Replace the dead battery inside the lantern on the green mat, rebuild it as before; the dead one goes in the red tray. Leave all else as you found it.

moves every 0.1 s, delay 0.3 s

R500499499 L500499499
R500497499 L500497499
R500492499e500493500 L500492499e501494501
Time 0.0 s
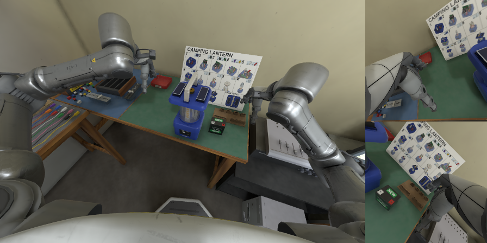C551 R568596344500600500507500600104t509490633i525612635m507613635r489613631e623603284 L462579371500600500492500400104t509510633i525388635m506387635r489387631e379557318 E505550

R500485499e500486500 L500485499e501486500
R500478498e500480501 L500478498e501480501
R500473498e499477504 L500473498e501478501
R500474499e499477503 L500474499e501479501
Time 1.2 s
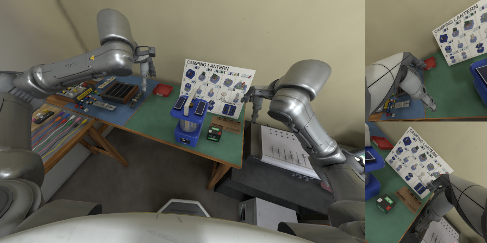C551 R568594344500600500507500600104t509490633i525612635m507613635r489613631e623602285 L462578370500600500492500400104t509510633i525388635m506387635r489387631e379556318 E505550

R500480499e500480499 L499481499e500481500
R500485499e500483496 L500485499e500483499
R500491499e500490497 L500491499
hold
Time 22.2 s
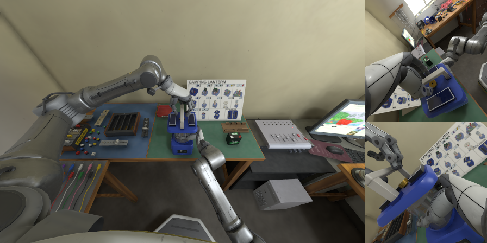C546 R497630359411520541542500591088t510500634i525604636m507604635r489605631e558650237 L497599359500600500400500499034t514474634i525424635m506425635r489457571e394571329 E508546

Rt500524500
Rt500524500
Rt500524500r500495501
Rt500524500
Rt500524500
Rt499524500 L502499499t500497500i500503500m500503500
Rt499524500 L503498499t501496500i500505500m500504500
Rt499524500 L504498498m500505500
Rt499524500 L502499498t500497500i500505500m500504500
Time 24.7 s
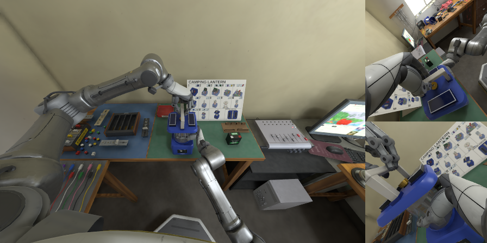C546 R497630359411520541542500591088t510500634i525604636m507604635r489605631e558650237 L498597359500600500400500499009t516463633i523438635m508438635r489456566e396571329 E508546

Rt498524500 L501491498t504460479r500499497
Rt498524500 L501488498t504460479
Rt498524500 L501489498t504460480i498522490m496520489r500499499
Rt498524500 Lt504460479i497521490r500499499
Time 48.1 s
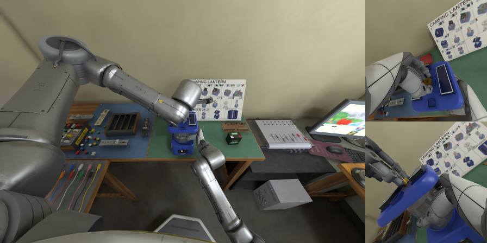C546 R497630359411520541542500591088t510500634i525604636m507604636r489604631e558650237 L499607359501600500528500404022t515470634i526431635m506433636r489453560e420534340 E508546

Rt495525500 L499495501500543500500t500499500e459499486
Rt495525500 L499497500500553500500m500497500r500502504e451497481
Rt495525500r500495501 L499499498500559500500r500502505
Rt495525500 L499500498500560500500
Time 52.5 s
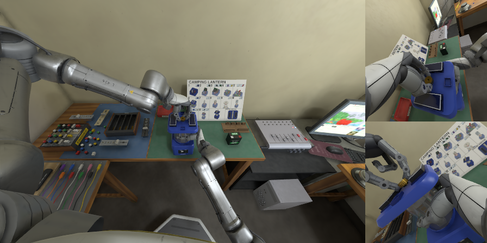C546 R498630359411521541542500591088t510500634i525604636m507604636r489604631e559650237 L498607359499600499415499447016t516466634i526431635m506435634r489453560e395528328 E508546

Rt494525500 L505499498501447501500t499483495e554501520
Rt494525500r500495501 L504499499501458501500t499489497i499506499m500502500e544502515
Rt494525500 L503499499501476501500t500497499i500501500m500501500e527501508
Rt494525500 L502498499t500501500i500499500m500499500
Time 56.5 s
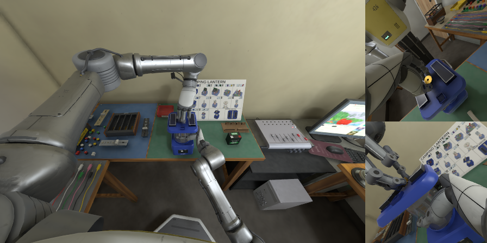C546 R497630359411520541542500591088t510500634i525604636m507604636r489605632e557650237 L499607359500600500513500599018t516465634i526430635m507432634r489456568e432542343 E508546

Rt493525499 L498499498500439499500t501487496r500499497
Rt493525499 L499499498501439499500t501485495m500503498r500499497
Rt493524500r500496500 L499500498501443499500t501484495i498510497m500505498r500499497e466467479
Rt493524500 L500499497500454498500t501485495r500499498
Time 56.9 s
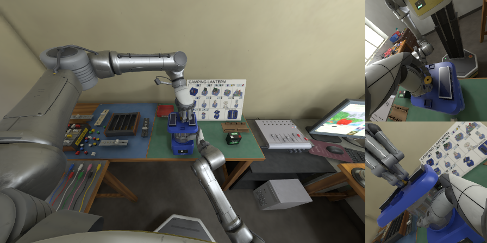C546 R497630359411520541542500591088t510500634i525604636m507604636r489605632e558650236 L499607359499600500442500581018t516466634i526431635m507433634r489455564e415538339 E508546

Rt493524500 L501499497500466498500t501485495m500504499
Rt493525500r500495501 L502499498501471499500t501485495e505464490
Rt493525500 L501499497501472500500t501484495
Rt493525500 L501499495500471500500t501484495e492502496
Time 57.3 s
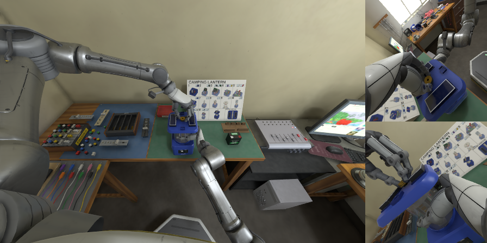C546 R497631359411520541542500591088t510500634i525604636m507604636r489605631e558650237 L498607360499600500401499516017t516465634i526431635m507434634r489454561e401526331 E508546

Rt493525500 L502499495500469499500t501484495e480533501
Rt493525500r500496500 L501500497500466499500t501484495
Rt493525500 L501500497501463499500t501484495
Rt493525500 L503499497501453500500t501484495
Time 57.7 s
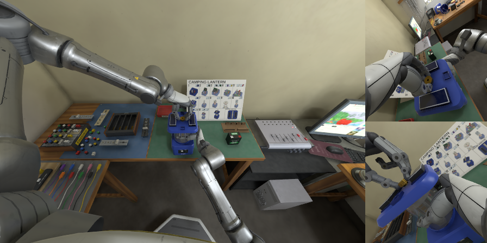C546 R497630359411520541542500591088t510500634i525604636m507604636r489604632e558650237 L498607359499600500403499475017t516466634i525431635m507434634r489454560e400516328 E508546

Rt493525499r500495501 L504499497500444500500t500484495e524521518
Rt493525499 L504499498500440499500t500484495e541510522
Rt493525499 L504499498501442500500t500484495e551503522
Rt493524500i500492502r500496500 L503499499501447501500t500484495e553501519
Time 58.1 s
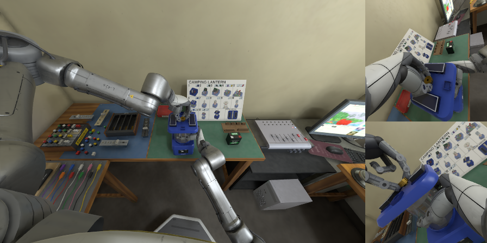C546 R498631359411521541542500591088t510500634i525604636m507604636r489605631e559650237 L498607359499600499432499427017t516466634i525431635m507434634r489454560e396530330 E508546

Rt493524500 L503499499501457502500t500489497i499506498m500502499
Rt493524500 L502498499500476502500t500497500i500501500m500501500
Rt493524500r500495501 L501498499t500501500i500499500m500499500
Rt493525499
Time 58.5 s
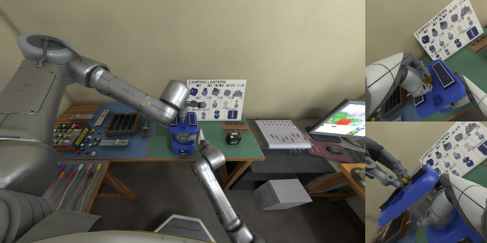C546 R498630359411520541542500591088t510500634i525605636m507604636r489605632e558650237 L498607359502600499507499400017t516466634i525431635m507434634r489454560e413532338 E508546

Rt493525499i500492501 Lt500500499i500498500
Rt493525499 L501498498t500500499i500498500m500500499
Rt493525499r500496500 Lt500501500i500498500m500498500
Rt493525500 L500498499500505500500t500502500
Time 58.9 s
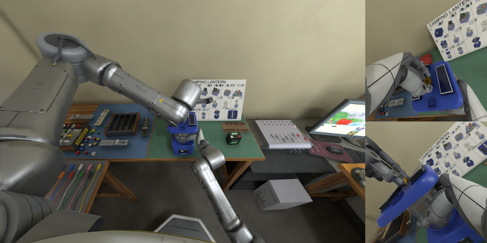C546 R497630359411520541542500591088t510500634i525605636m507604636r489604632e558650237 L499607359501600500528500404021t515468634i525431635m507432634r489454560e420532340 E508546

Rt493525500 L500497501500520500500t500501500m500499500
Rt493525500r500495501 L500496502500536500500e465497489
Rt493525500 L499496501500549500500r500500501e454497483
Rt493525499 L498498499500557500500e449498479
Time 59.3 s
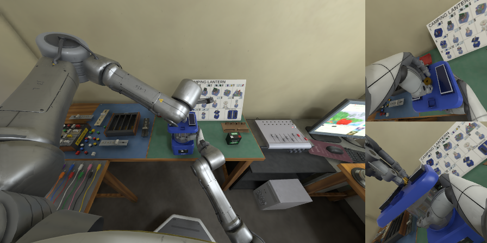C546 R497630359411520541542500591088t510500634i525604636m507604636r489604631e558650237 L499606359500600500527500404023t515469634i525429635m507430634r489454560e419532340 E508546

Rt493525499r500496500 L498499499500560499500
Rt493525499 L499499499500557499500
Rt493525500 L500499500500548499500e486481488
Rt493525500r500495501 L501498499500540498500e504470493
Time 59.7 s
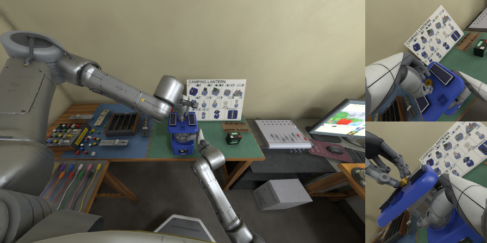C546 R497630359411520541542500591088t510500634i525604636m507604636r489604632e558650237 L499605359499600499462499408025t515471634i525428635m507430634r489454561e403530334 E508546

Rt493525500 L501498499500535499500
Rt493525500 L500498501500532499500
Rt493525499r500496500 L500498502500529499500e514489503
Rt493525499 L502498500500527500500e500524509
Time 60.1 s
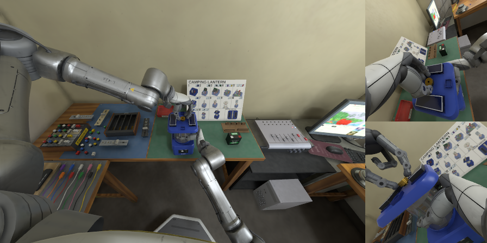C546 R497630359411520541542500591088t510500634i525604636m507604636r489604631e558650237 L499606359499600500410499455025t515470634i525428635m507430634r489454561e396523328 E508546

Rt493525499 L500500497500528501500t500501500m500499500r500502503e493545512
Rt493525500r500495501 L499499498500534501500r500502505
Rt493525500 L500499498499546501500r500501505
Rt493525500 L502499497499556500500i500499500m500499501r500501505
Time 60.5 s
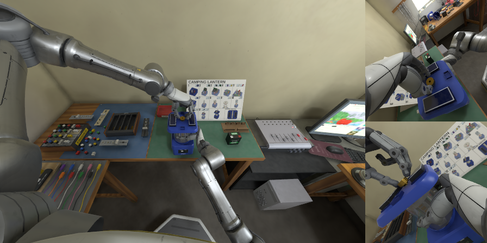C546 R497630359411520541542500591088t510500634i525604636m507604636r489605631e557650237 L498605360500600500400500492025t515470634i525428635m507430634r489454561e400519329 E508546

Rt493525499r500496500 L502500498499560500500r500501504e547529523
Rt493525499 L501500498500561501500r500501503
Rt493525499 L501499498500561501500r500500502e558512517
Rt493525500r500495501 L500502498500558502500t500498500i500503500m500503500r500500502e556503512
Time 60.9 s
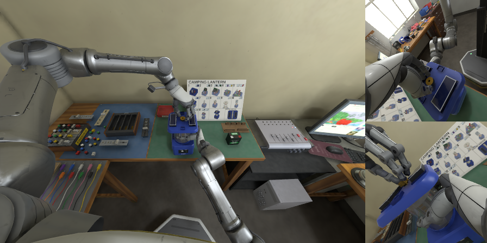C546 R497630359411520541542500591088t510500634i525604636m507604636r489604632e558650237 L499605360500600501417500556027t515471634i525428635m507428635r489456567e406536336 E508546

Rt493525500 L500504499501551502500t500497501i500504500m500505500
Rt493525500 L500504499501539502500i500504500m500505500
Rt493525499r500496500 L499502500501520502500t501496500i500499500
Rt493525499 L499500500501506502500t500498499i500502499m500501499r500500499
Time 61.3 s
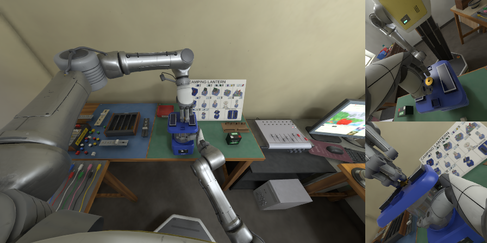C546 R497630359411520541542500591088t510500634i525604636m507604636r489605631e558650236 L499606359502600500489501599026t515471634i525428635m507428635r489457571e426541342 E508546

Rt493525499 Lt500493498i499504499m500503499r500500497
Rt493525500r500495501 L499500500500492501500t501490497i499507499m500505498e500497500
Rt493525500 L499500500500477500500t500491497i499506499r500500497
Rt493525500 L499499500501461500500t500490497i499506498m500505498r500500497
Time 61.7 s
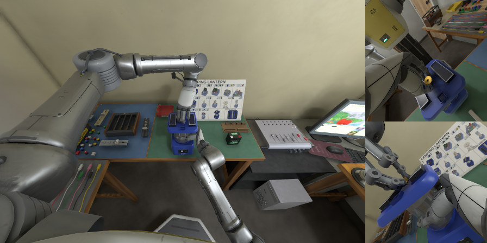C546 R497630359411520541542500591088t510500634i525604636m507604636r489605631e558650237 L499607359501600500524500597020t516467634i526429635m507432635r489457571e434542343 E508546

Rt493525499r500496500 L498499499501448500500t500488497i499507498m500506498r500500497e458496493
Rt493525499 L498500499500441500500t501487496i499508498m500506497r500499497
Rt493525499 L498499498500439499500t501486496r500499497e447487484
Rt493525500m501491500r500495501 L498499498500439499500t501486496i499507498r500499497
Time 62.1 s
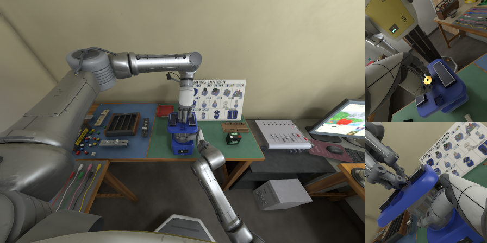C546 R497630359411520541542500591088t510500634i525604636m507604636r489604632e557650237 L499607359500600500503500600018t516466633i525430635m507433635r489457568e428541343 E508546

Rt493525500 L498499498500439499500t501486496r500499497e457471478
Rt493525500 L499499498500445499500t501486496
Rt493525499r500496500 L500499497501457499500t501486496r500499498
Rt493525499 L501499497501467499500t500487496r500499498e497465488
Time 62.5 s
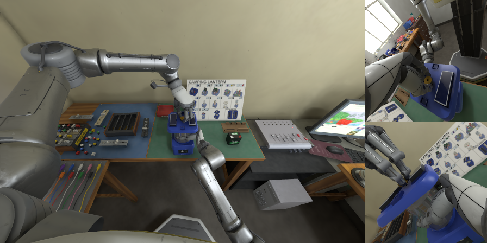C546 R497630359411520541542500591088t510500634i525604636m507604636r489605631e558650237 L499607359499600500421499562017t516466634i526431635m507434634r489455563e408535336 E508546

Rt493525499 L501500498501471499500t500487496r500499499
Rt494525500m500491500r500495501 L501500497500471499500t500487496e494491494
Rt494525500 L501500495500469499500t500487496e478528498
Rt494525500 L501500496500466499500t500486496e473554502
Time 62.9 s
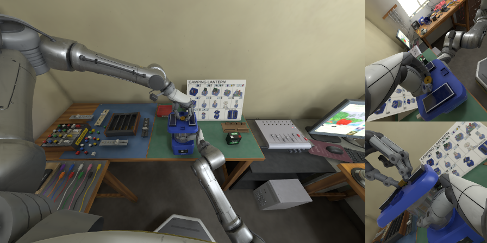C546 R497630359411520541542500591088t510500634i526604636m508604636r489605631e558650237 L498607360499600500400499501017t516466634i526431635m507434634r489454560e401520330 E508546

Rt494525500 L500499498501464499500t501486495e483552504
Rt494525499r500496500 L501499498501456499500t501486495m500505498
Rt494525499 L503500497501447500500t500486496
Rt494525500 L504499497501441500500t500487496e536515521
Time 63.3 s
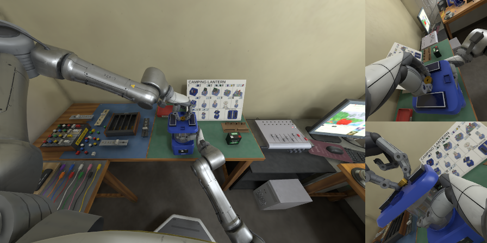C546 R497630359411520541542500591088t510500634i525604636m508604636r489604632e558650237 L498607359499600499409499458017t516466634i526431635m507434634r489454560e395526328 E508546

Rt494525500r500495501 L503499498501440500500t500487496e547508524
Rt494525500 L503499498501444500500t500486496e552501522
Rt494525500 L504499498501452501500t500486496e553493517
Rt494525500 L503499498501469501500t500486496
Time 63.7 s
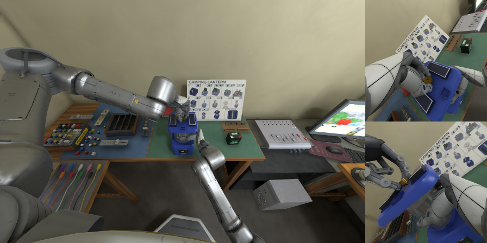C546 R498630359411520541542500591088t510500634i525604636m508604636r489605631e558650237 L498607359500600499450499413017t516466633i526431635m507433634r489454560e400538333 E508546

Rt494525500r500496500 L502498499501486501500t500486496
Rt494525500 L501497499t500486496
Rt494525500 L501496499500500501500t500486496
Rt494525500r500495501 L502494499t500486496
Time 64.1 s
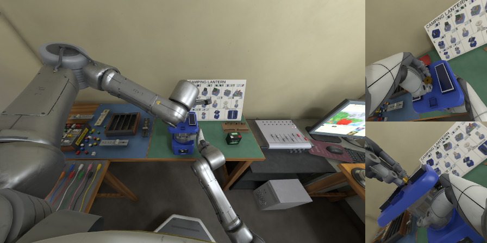C546 R497630359411520541542500591088t510500634i526605636m508604636r489605632e558650237 L498607359501600500525500403017t516466633i526431635m507433634r489454560e417537340 E508546

Rt494525500 L502492498t500486496
Rt494525500 L502490498t500486496
Rt494525499 L501489498500501500500t500486496i499507498m499505499
Rt494525499r500496500 L500491499500511500500t500491497i499505498m499503499
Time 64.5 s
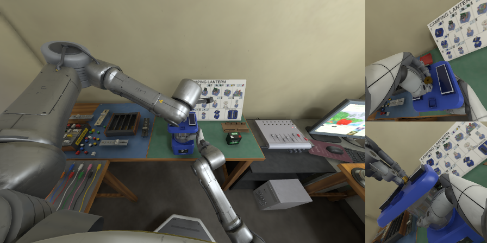C546 R497630359411520541542500591088t510500634i526605636m508604635r489605631e558650237 L499606359500600500528500404017t516466633i526431635m507434634r489454560e419536340 E508546

Rt494525499 L500494499500523500500t500492498
Rt494525500 L499496499500535500500t500491498
Rt494525500r500495501 L498495499500542500500t500489497i499507499m500504499
Rt495525500 L498495499500546500500t500487496i499507498
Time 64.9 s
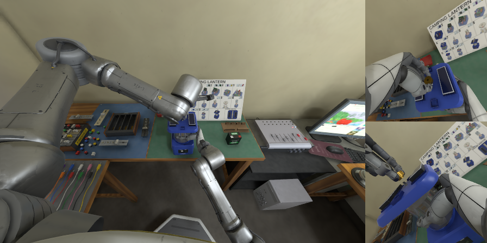C546 R497630359411520541542500591088t510500634i526605636m508604636r489605632e558650237 L499602359500600500522500403017t516466633i526431635m506433635r489454560e417534339 E508546

Rt495525500 L499495499500546499500t500487496i499508498m500505498
Rt495525500 L500495499500542499500t500485496i499510498m500507498
Rt495525500r500496500 L500495499500537499500t500486496
Rt495525500 L500496499500525499500t500486496i498509497
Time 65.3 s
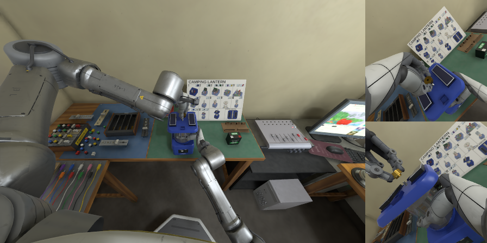C546 R497630359411520541542500591088t510500634i526605636m508604636r489605632e558650237 L499601359499600500467499406017t516466634i526431635m506433635r489454560e402535334 E508546

Rt495525500 Lt500486496
Rt495525500r500495501 L501499499500502499500t500487496i498508497m500505498
Rt495525500 L501499499t500491498i499506499m501503499
Rt495525500 Lt500490497
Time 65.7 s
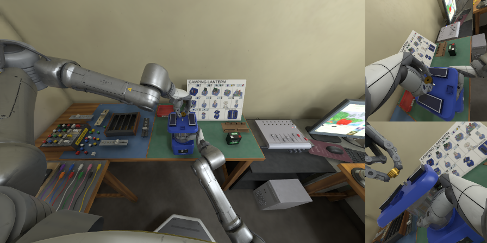C546 R497630359411520541542500591088t510500634i526605636m507604635r489605631e558650237 L498599359499600500425500434017t516466634i526432636m506434635r489454560e393533328 E508546

Rt495525500 Lt500490497i499506498e498510501
Rt495525500r500496500 L501499498t500491497e498527503
Rt495525500 Lt499492497e496537503
Rt495525500 Lt500491497e497541502
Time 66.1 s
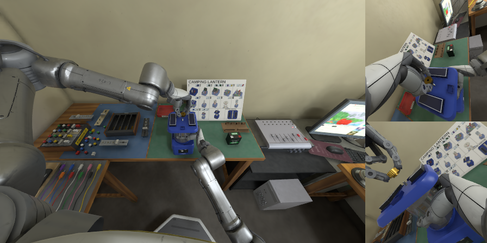C546 R497630359411520541542500591088t510500634i526605636m507604636r489605632e558650237 L498599359500600500423500436018t516466634i526431636m507434635r489454560e392533328 E508546

Rt495525500r500495501e502501503 Lt500489497e501544502
Rt495525500 Lt500489497e502546501
Rt495525500m499491500 Lt500489497m499504498e505545500
Rt495525500 Lt500488497i499507498m499505498e507545499
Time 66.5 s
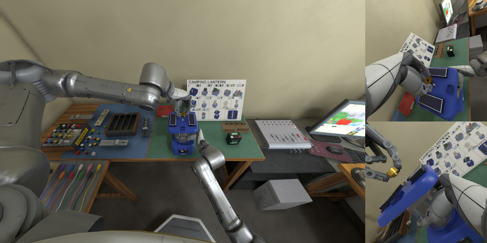C546 R497630359411520541542500591088t510500634i526605636m508604635r489605631e558650237 L498599359501600500424500436018t516467633i526432635m507434635r489454560e390546329 E508546

Rt495525500r500496500 Lt500488497e508529500
Rt495525500 Lt500487497i499508498m500505498
Rt495525500m500491500 Lt500490497i499506498m500504498
Rt495525500r501495501 Lt500490497
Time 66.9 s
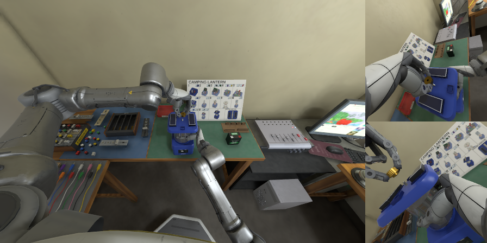C546 R497631359411520541542500591088t510500634i525605636m507604636r489605632e559650237 L498600359501600500424501436017t516466633i526431635m506434635r489454560e392565329 E508546

Rt495525500 Lt500490497
Rt495525500 L499497498500501500500t500490498
Rt495525500r500496500 L496492495500503500500t500490498
Rt496525500 L489487491500505500500t500489497
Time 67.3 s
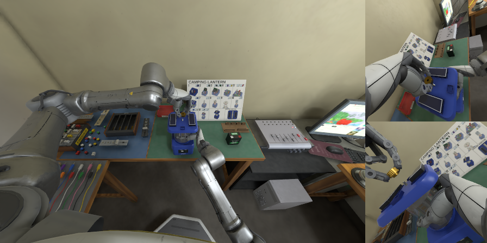C546 R497630359411520541542500591088t510500634i525605636m507604635r489605631e559650237 L498600359500600500424500435017t516466634i526432635m506434635r489454560e393568329 E508546

Rt496525500 L478484490500508500500t500489497
R500497499t496525500r500495501 L466487492500511500500t500488497i498506499
R500493499t496525500 L456499498500512500500t500486496i498508498m500505498
R500488499t496525500 L452511504500511500500t500485495i498509498m500506498
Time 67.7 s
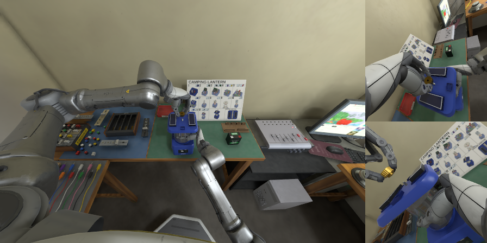C546 R497630359411520541542500591088t510500634i525605636m507604635r490605631e558650237 L496597357500600500421500439017t516467634i526432635m506434635r489454560e390565327 E508546

R501484499t496525500i499492502 L453520509500509500500t500485495
R501480499t496525500r500496500e510498513 L456525512500508500500t500486496
R501474499t496525500e520497520 L460530512499508501500t500487496
R502468499t496525500e526495526 L465535512499508501500t500487496
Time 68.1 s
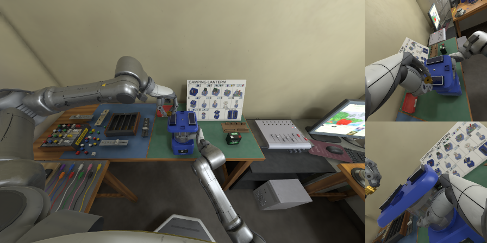C546 R497628359411520541542500591088t510500634i525605636m507604635r489605632e559650238 L480596357501600501412501452017t516466634i526431635m506434635r489454560e375560316 E508546

R501463499t496525500r500495501e528492531 L472541511500508500500t500488496i499508497m500505498
R501462499t496525500e529489535 L480545510501508500500t500488496
R501461499t496525500e530486538 L489549509501508501500t500487496
R501462498t496525500r501496500e527484538 L497551508500508501500t500485496i498508498m500506498
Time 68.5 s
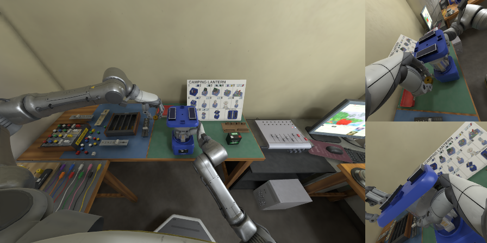C546 R498618359411520541542500591089t510500634i525605636m507604636r489605631e565649245 L462609362501600499407500463017t516466634i526431636m506434635r489454560e366560305 E508546

R501463499t496525500e517485534 L503552506500508501500t500485496
R501466499t496525500 L507552505501507500500t500485496
R501472498t496525500 L508551504501507500500t500486495i499509497
R501480498t496525500r500495501 L508549503501506500500t500487496
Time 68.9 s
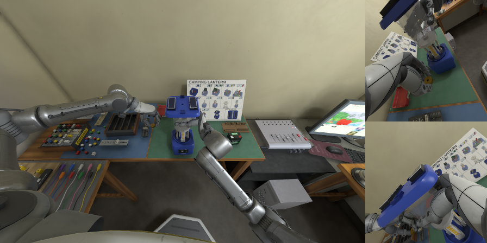C546 R498603359411520541542500591089t510500634i525605636m507604636r489605632e577644259 L456630366501600500403501474017t516466634i526432635m507434635r489454560e367569304 E508546

R501489498t496525500 L507545503501505500500t500488496i499508497
Rt496525500 L505539502501504500500t500486496i498508498
Rt496525500r500496500 L503529500t500485495m500506497
Rt496525500 L501519499t500485495
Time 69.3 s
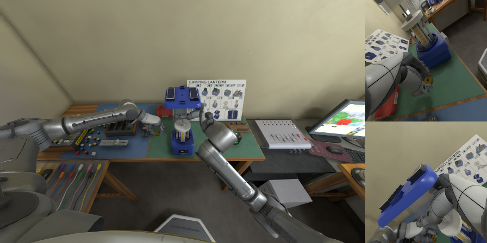C546 R498592359411520541542500591089t510500634i525605636m507604636r489605631e578640268 L459652369501600500401501484017t516466634i526432635m507434635r489454560e373582307 E508546

Rt496525500 L500512499t500486496
Rt496525500r500495501 L501507498t499491498i499507498m500504499
Rt496525500 Lt499491498
Rt496525500 L501501499t500488497
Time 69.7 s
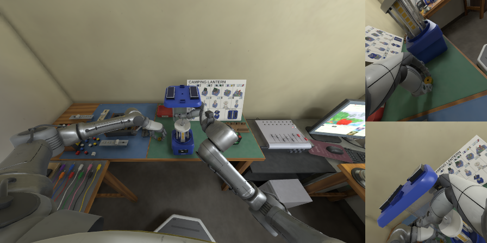C546 R497591359411520541542500591089t510500634i525605636m507604636r489605631e578640268 L460666370501600500401501488017t516466634i526431635m507434635r489454560e377590308 E508546

Rt495525500r500496500 Lt500486496i499507498m500505498
Rt495525500 Lt500484496i499508498
Rt495525500m501491500 L501499499t500484496
Rt495525500r501495501 Lt500485495
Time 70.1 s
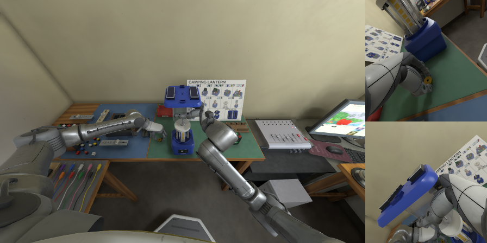C546 R497591359411520541542500591089t510500634i525605636m507604636r489605632e578640268 L460667370501600500401501488017t516467634i526432635m507435635r489454560e378591308 E508546

Rt495525500 Lt500485495
R501498499t495525500 Lt500485495i498508497
Rt495525500r500496500 L501499499t500485496
Rt495525500i499492501 Lt500485496
Rt495525500 Lt500485496
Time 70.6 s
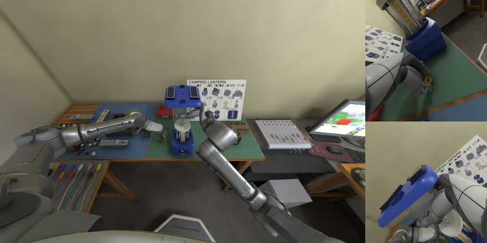C546 R497591359411520541542500591089t510500634i525605636m507604636r489605632e578640268 L460667370501600500401501488017t516466634i526432635m507434635r489454560e378591308 E508546

Rt495525500m500491500 Lt500485496
Rt496525500r500495501 Lt501485496
Rt496525499 Lt501485495
Rt496525499i500492501 Lt501485495
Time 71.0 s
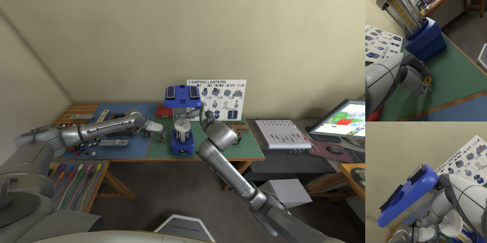C546 R497591359411520541542500591088t510500634i525605636m507604636r489605631e578640268 L460667370501600500401501488017t516467634i526432635m507434635r489454560e378591308 E508546

Rt495525499r500496500 Lt501485495
Rt495525500 Lt500486496
R501494498t495525500 Lt500493498i499504499m500503499
R502486498t495525500r500495501 Lt500500501i500499500m500500501
R510480497t495525500 Lt500501500m500499500
R521480495t495525500 Li500499500
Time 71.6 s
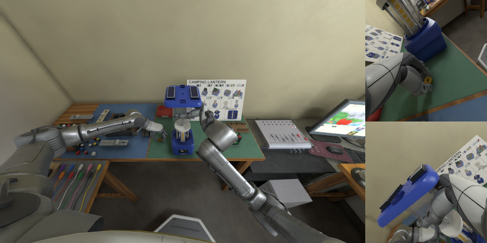C546 R497591359411520541542500591088t510500634i525604636m507604636r489605631e578640268 L460667370501600500401501488017t516466634i526432635m507434635r489454560e378591308 E508546

R533494492t495525500r500496500e530495493 Lt500500499i500499500m500499499
R541513490t495525500e538501472 Lt500501500i500498500m500498500
R543529489t496525500e538505457 Lt499505500i500495500m500493500r500501501
R541535489t496525500r500495501e533505452 Lt499508500i500492500m500490500r500502505
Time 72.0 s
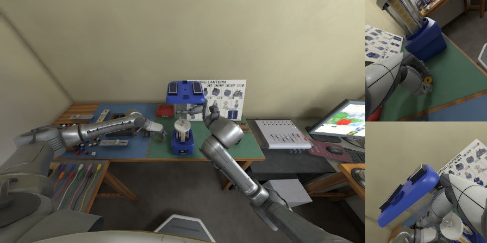C546 R501585358411520541542500591088t510500634i525604636m507604636r489605632e581638271 L460667370501600500401501488020t515468634i526430635m507433635r489454560e378591308 E508546

R536540491t496525500e527504452 L500494499i500494500r500501506
R533542493500501501500t496525500e522502453 L499487499i499498500r500501506
R528545493t496525500r500496500 L500476499t500501500r500501506
R525547493t496525500 L501464498
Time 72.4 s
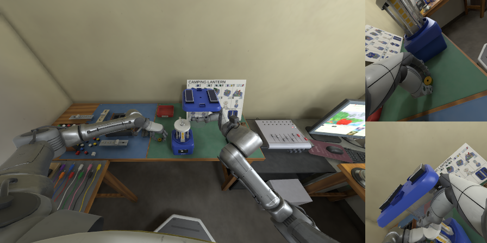C546 R518594355411520541542500591088t510500634i525604636m507604636r489605631e595639256 L460667370501600500401501488031t515473634i526425635m507426635r489455562e378591308 E508546

R522550494t496525500 L502454498
R518551495t496525500r500495501 L505448498r500500501
R514552496t496525500 L508446497i500499500
R510553497t496525500 L510445496t500501500m500499500
